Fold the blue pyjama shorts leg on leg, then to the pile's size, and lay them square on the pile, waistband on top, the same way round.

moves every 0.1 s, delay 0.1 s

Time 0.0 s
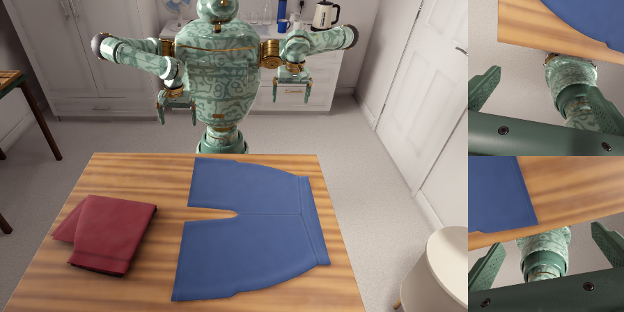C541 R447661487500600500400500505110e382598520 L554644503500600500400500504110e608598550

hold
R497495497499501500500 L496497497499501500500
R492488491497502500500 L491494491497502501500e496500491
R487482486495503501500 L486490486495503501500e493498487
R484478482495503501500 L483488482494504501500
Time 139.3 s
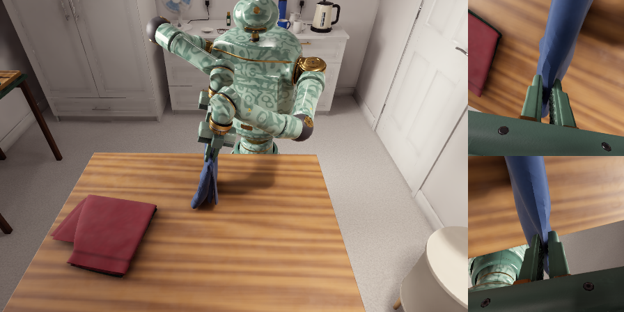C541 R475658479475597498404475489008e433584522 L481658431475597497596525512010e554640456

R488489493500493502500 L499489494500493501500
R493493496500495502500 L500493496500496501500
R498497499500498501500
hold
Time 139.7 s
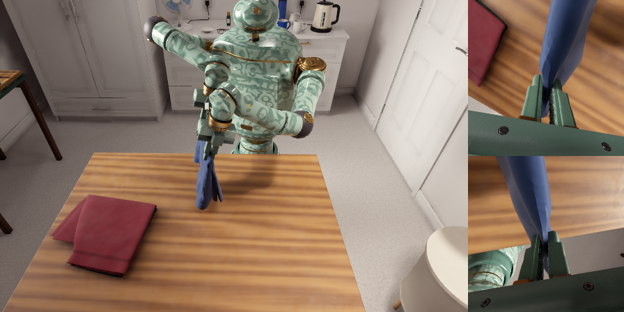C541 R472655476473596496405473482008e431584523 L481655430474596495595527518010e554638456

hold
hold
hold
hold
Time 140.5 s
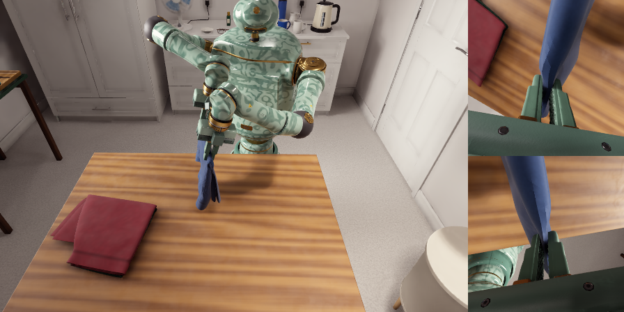C541 R472655476473596496405473483008e431584523 L481655430474596495595527518010e554638456

hold
hold
hold
hold
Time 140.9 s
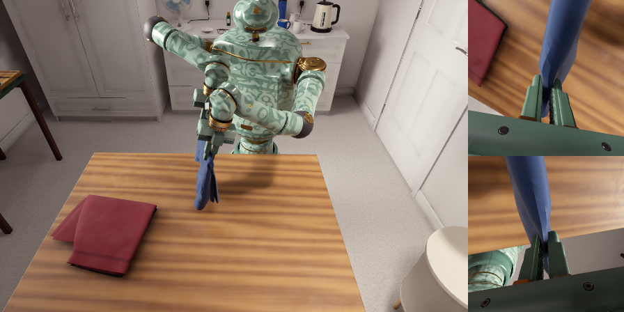C541 R472655476473596496405473483008e431584523 L481655430474596495595527518010e554638456

hold
hold
hold
hold
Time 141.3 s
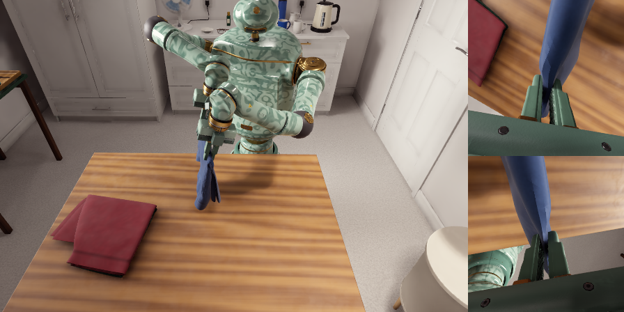C541 R472655476473596496405473483008e431584523 L481655430474596495595527518010e554638456

hold
hold
hold
hold
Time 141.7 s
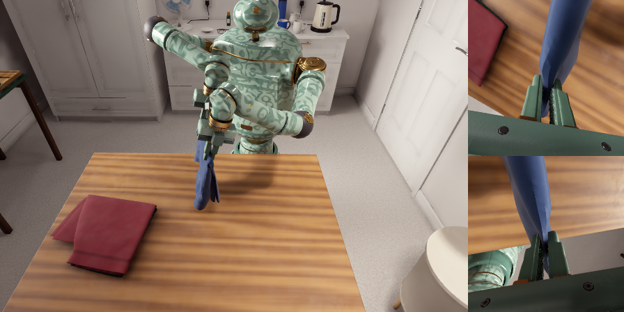C541 R472655476473596496405473483008e431584523 L481655430474596495595527518010e554638456

hold
hold
hold
hold
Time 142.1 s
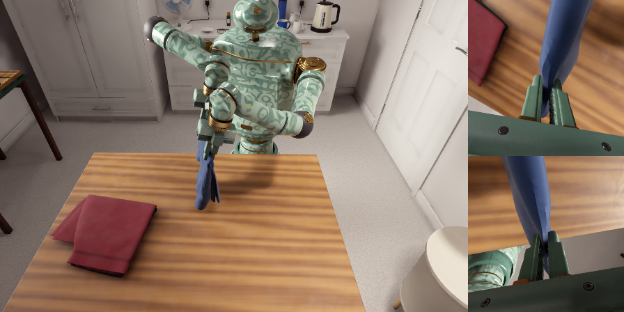C541 R472655476473596496405473483008e431584523 L481655430474596495595527518010e554638456

hold
hold
hold
hold
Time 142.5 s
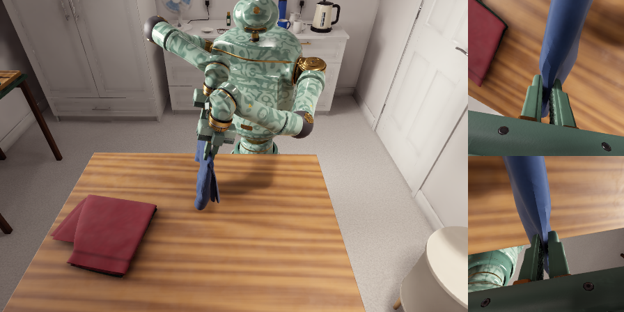C541 R472655476473596496405473483008e431584523 L481655430474596495595527518010e554638456

hold
hold
hold
hold
hold
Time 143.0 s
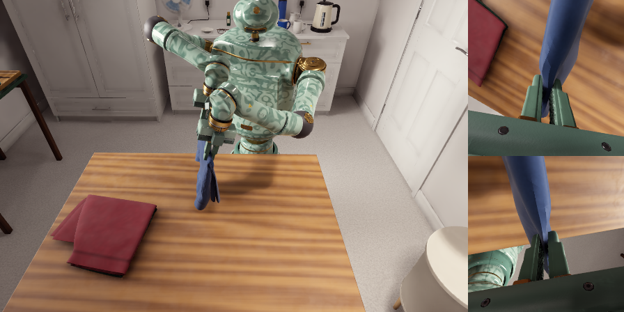C541 R472655476473596496405473483008e431584523 L481655430474596495595527518010e554638456

hold
hold
hold
hold
R498498499500498501500 L501498499500498500500e498502501
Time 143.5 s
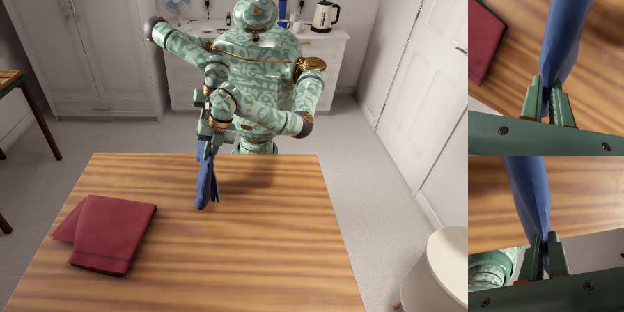C541 R472655476473596496405473483008e431584523 L481655430474596495595527518010e554638456

R496496497500497501500 L501496497500496501500
R494496495500496501500 L501496497500496501500
R493495494500495501500 L501495496499495501500
R493495494499494501500 L501495496499494501500
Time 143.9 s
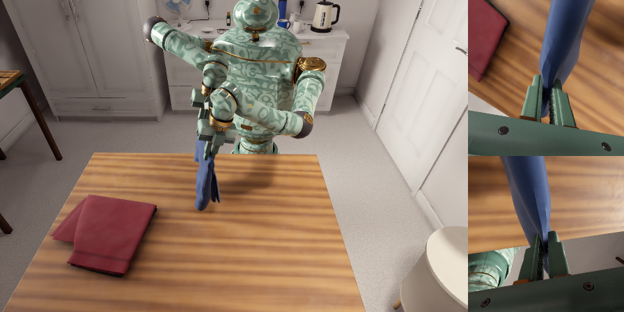C541 R469654474472596495407472477008e430585523 L481654428473596493593528523010e554638456

R492494494499494502500 L501494496500494501500
R491494493500493502500 L501494495500494502500
R491494491500493502500 L502494494499493502500
R490494490499493502500 L502494494499493501500
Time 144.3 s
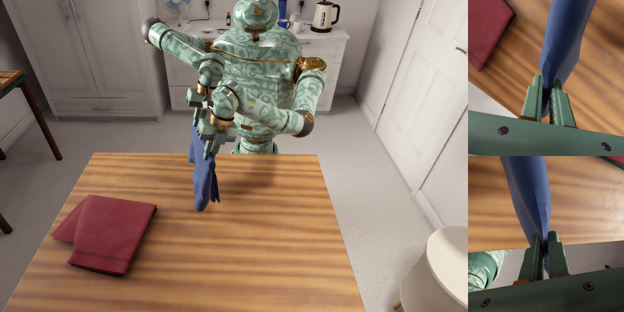C541 R466651471471595491410470468008e428586523 L481652426472595490590530532010e554637455

R490493490499492502500 L501493494499492501500
R489493490499492502500 L500493495499492502500
R488494489499492502500 L501493495499492502500
R488494488499491502500 L501493494499491502500
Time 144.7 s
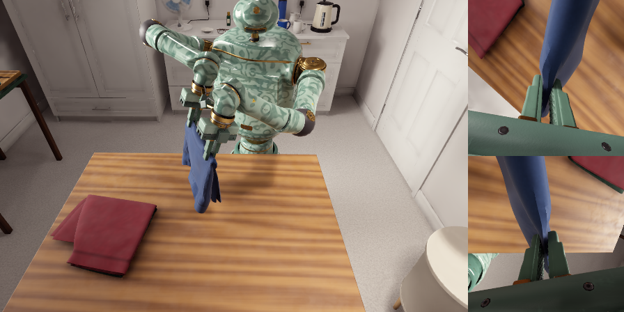C541 R461649466470594487415467458008e426588524 L482649423471595485585532542010e555635455

R488494487499490502500 L500494494499491502500
R488493487498491502500 L500494495499491502500
R487494486498491502500 L500495495499491502500
R487494486498491502500 L500495494499491502500
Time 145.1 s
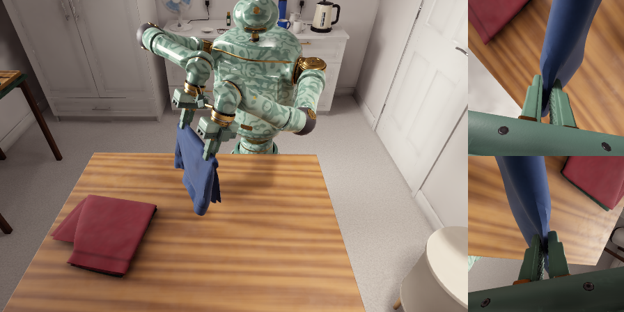C541 R455647459470593481423464448008e423591524 L482647420471593480577536553010e555634455

R487495486498491502500 L499495494499491502500
R487496485498491502500 L498495495498491502500
R487496485498490502500 L498496495498491502500
R487496485498490502500 L497496495498491502500
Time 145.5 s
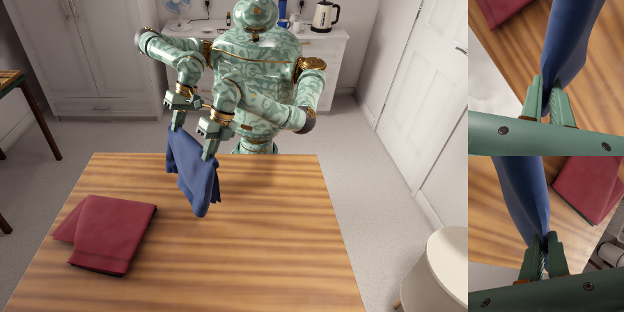C541 R449645453471592475431461438008e420596523 L481646417471592474568539562010e555633455

R487496485498491502500e494513498 L497497495499491502500
R487497485498491502500e494515497 L497497495498491501500
R488498485498491502500e495512498 L497498495498491501500
R488497485497492502500 L497498496498492502500
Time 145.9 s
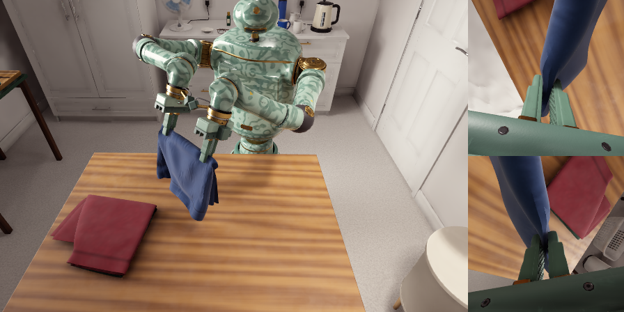C541 R443645446472591469441458430008e418601522 L480645415473591468558542570010e553631455

R489497485497492502500 L497498496498492502500
R489497486498492502500 L497497497498492502500
R490498487498492501500 L496498497498493501500
R490498487497493501500 L496498497498493501500
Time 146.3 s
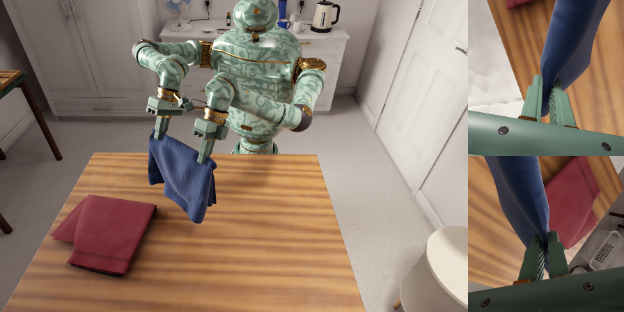C541 R439644439474589463451455425008e417605522 L478644413475589462549545574010e551631456

R491498487497493502500 L497499497498493501500
R492498488498494502500 L497499497499494501500
R493499489498494501500 L497499498499495501500
R493499491498495501500 L497498498498495501500
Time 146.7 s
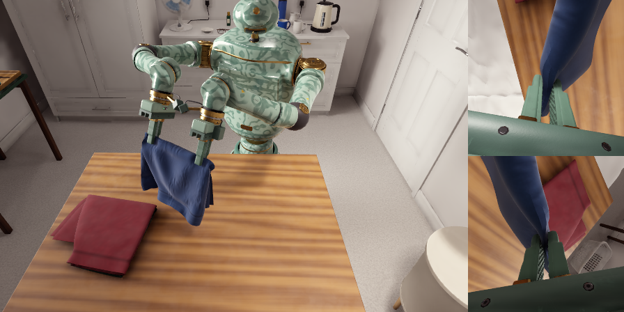C541 R435644433477588458459452422008e416609521 L477644411478588458541548578010e549630456

R493498492498495501500 L497499498498495501500
R495498493498496501500 L498499499499496501500
R496498494499497501500 L498499499499497500500
R499499497499498500500 L499498500499498500500
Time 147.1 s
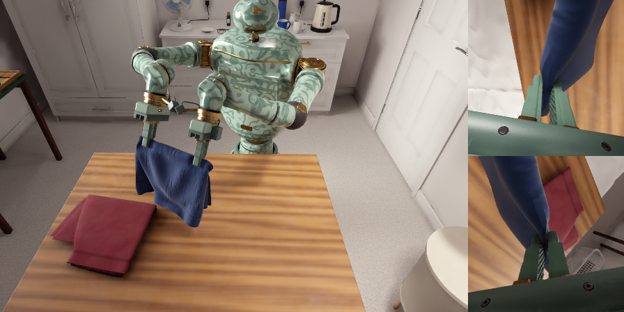C541 R432644430478587456464450421008e416610520 L475644410480587455536549579010e547630457

hold
R500499501
hold
hold
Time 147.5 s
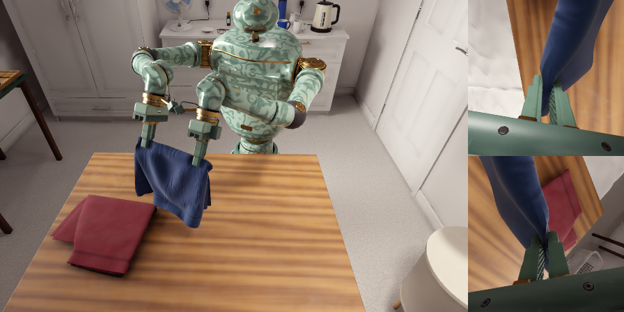C541 R432644430479587455464450421008e416611520 L475644410480587454535550579010e547629457

hold
hold
hold
L501499501
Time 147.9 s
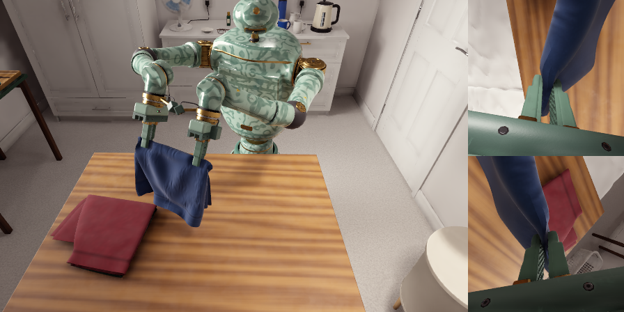C541 R432644430479587455464450421008e416611520 L475644410480587454535550579010e547629457

hold
hold
hold
hold
B501499500
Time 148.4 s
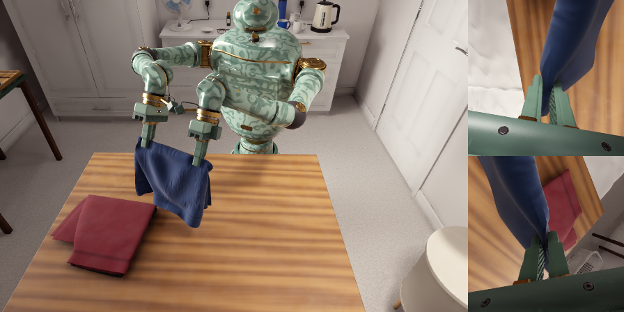C541 R432644430479587455464450421008e416611520 L475644410480587454535550579010e547630457

B502497501
B503494502
B505492503
B507490504
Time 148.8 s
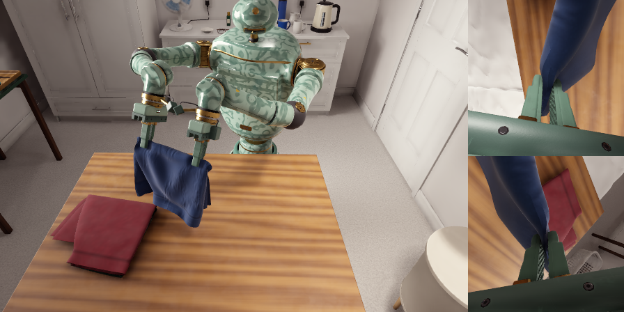C541 R431644429479587455464450421008e414611519 L474644410480587454535550579010e545630457

B508488504
B509486505
B511483506
B512481506
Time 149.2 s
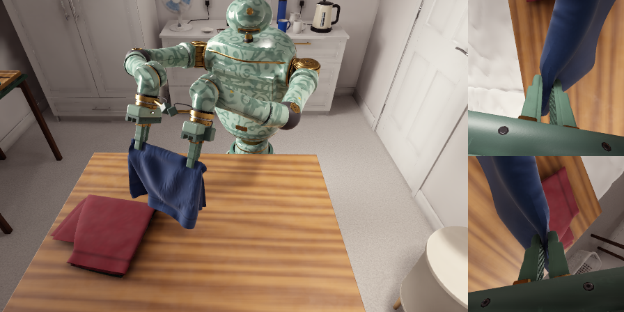C541 R426644427479587455466450420008e407611516 L470644408481587454534550580010e540630456

L500499501 B514480507
B515478508
B516476509
B517474509
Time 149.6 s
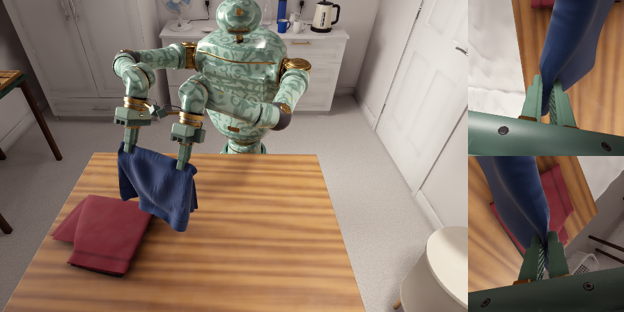C541 R420644423480587454467450420008e400611513 L464644405482587454532550580010e534630454

B517473509
B518472509
B519471510
B520471511
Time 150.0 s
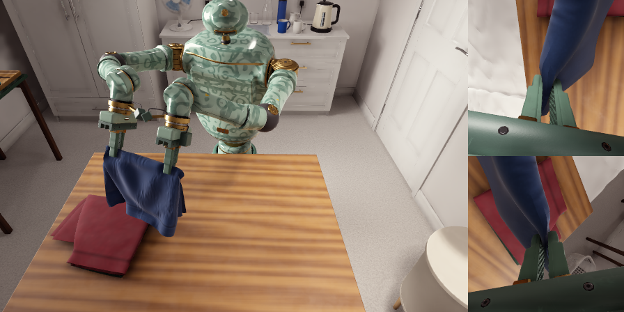C541 R410644418482587454469450419008e388611507 L455644401483587453530550581010e523630452

B521470511
B521469511
B521468511
B521468511
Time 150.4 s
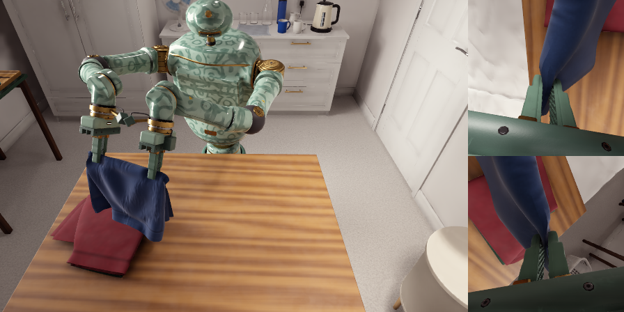C541 R398644410483587453472450418008e372611498 L444644395485587453527550582010e509630449

B521468511
B521468511
B521468511
B521469512
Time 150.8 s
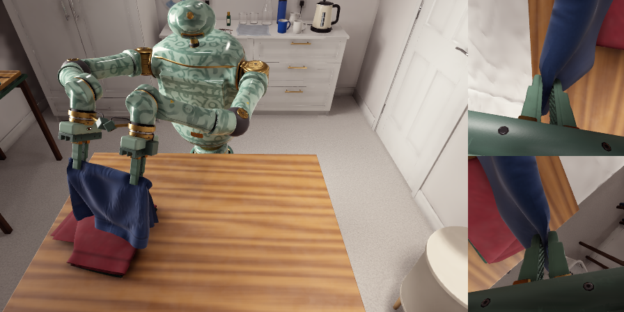C541 R388644403485587452475450417008e358611489 L433644389486587452524550583010e497630445

B520470511
B520470510
B519471510
B518472510
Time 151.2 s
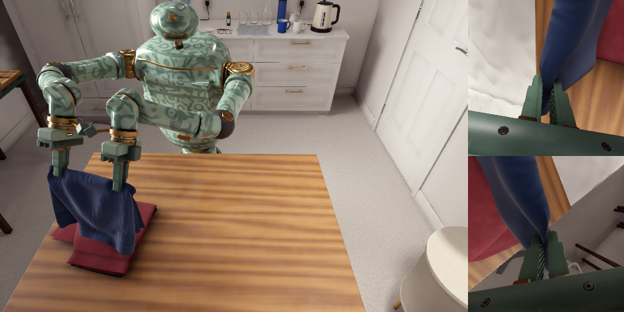C541 R379644396486587452478450416008e348611483 L425644384488587452522550584010e488630442

B517474509
B516475509
B516476509
B515478508
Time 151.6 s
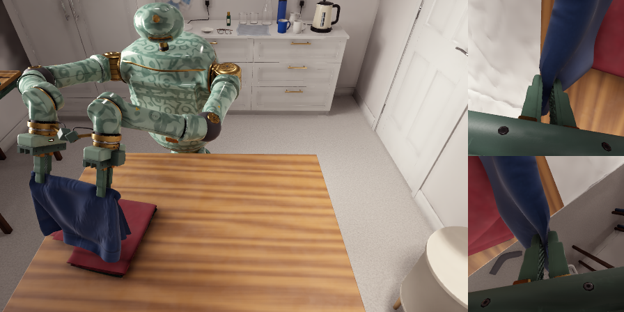C541 R369644389488587452480450416008e335611474 L416644379489587451519550585010e476630438

B513481506
B511482506
B510484506
B509486505
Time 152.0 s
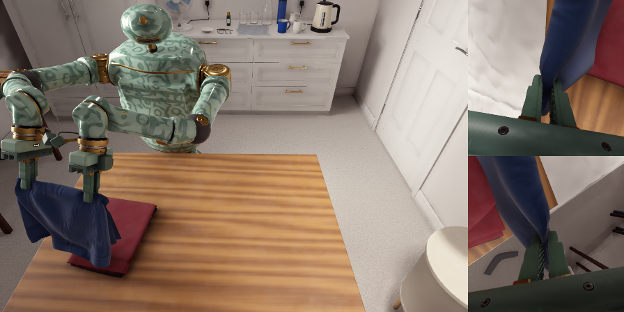C541 R363644384489587451482450415008e328611469 L410644375490587451517550585010e469630436

B508488504
B506491503
B505493503
B503495502
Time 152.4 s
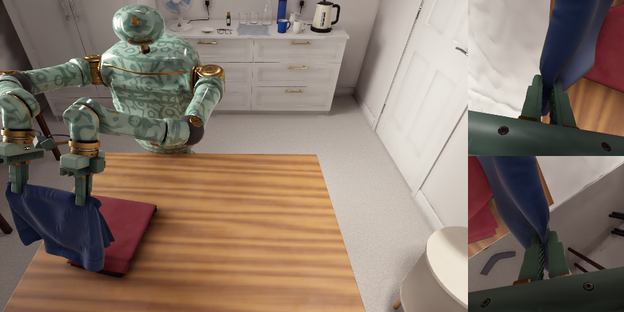C541 R360644381490587451483450415008e324611466 L407644372491587451516550585010e466630434

hold
hold
hold
hold
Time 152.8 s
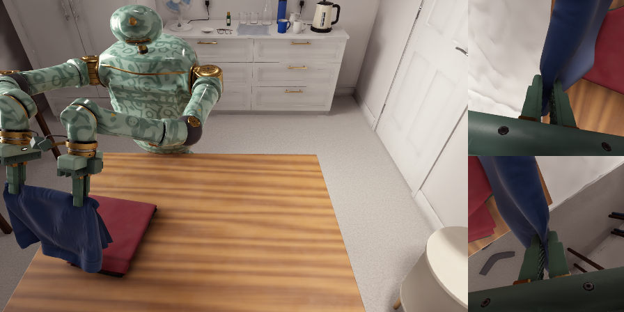C541 R359644381490587451483450415008e323611465 L406644372491587451516550585010e465630434

hold
hold
hold
hold
